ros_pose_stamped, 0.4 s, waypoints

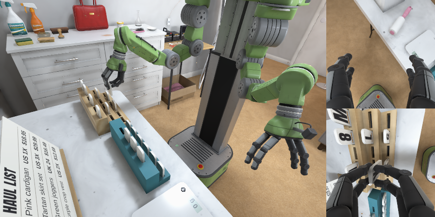R 571 -262 154, 32 -3 -95, -94 10 -33, 3, tips 19 -25 148, 18 -7 134, -18 -8 133, -18 -27 148. L 421 489 187, 36 31 -88, 74 -67 7, 126, tips 18 74 147, 18 -74 147, -18 -74 147, -18 74 147. Base. Camera 895 496 611, -54 -59 -60, -77 64 6
right_pose: {position: {x: 0.5709, y: -0.2616, z: 0.1537}, orientation: {x: -0.661, y: 0.732, z: -0.122, w: 0.111}}
right_gripper: {position: 0.0029}
right_thumb: {thumb_x: 0.0185, thumb_y: -0.0255, thumb_z: 0.1479}
right_index: {index_x: 0.0184, index_y: -0.0065, index_z: 0.1336}
right_middle: {middle_x: -0.0184, middle_y: -0.0077, middle_z: 0.1331}
right_ring: {ring_x: -0.0184, ring_y: -0.0273, ring_z: 0.1478}
left_pose: {position: {x: 0.4209, y: 0.4891, z: 0.1871}, orientation: {x: -0.882, y: -0.403, z: -0.237, w: 0.066}}
left_gripper: {position: 0.1261}
left_thumb: {thumb_x: 0.0184, thumb_y: 0.0740, thumb_z: 0.1466}
left_index: {index_x: 0.0184, index_y: -0.0741, index_z: 0.1465}
left_middle: {middle_x: -0.0184, middle_y: -0.0741, middle_z: 0.1465}
left_ring: {ring_x: -0.0184, ring_y: 0.0741, ring_z: 0.1465}
base: {forward: 0.0000, left: 0.0000, turn_left: 0.000}

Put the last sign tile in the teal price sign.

right_pose: {position: {x: 0.6170, y: -0.1089, z: 0.1931}, orientation: {x: -0.662, y: 0.732, z: -0.120, w: 0.111}}
right_gripper: {position: 0.0000}
right_thumb: {thumb_x: 0.0185, thumb_y: -0.0219, thumb_z: 0.1472}
right_index: {index_x: 0.0184, index_y: -0.0102, index_z: 0.1310}
right_middle: {middle_x: -0.0184, middle_y: -0.0095, middle_z: 0.1318}
right_ring: {ring_x: -0.0184, ring_y: -0.0256, ring_z: 0.1473}
left_pose: {position: {x: 0.4211, y: 0.4895, z: 0.1871}, orientation: {x: -0.882, y: -0.403, z: -0.237, w: 0.066}}
base: {forward: 0.0000, left: 0.0001, turn_left: 0.000}
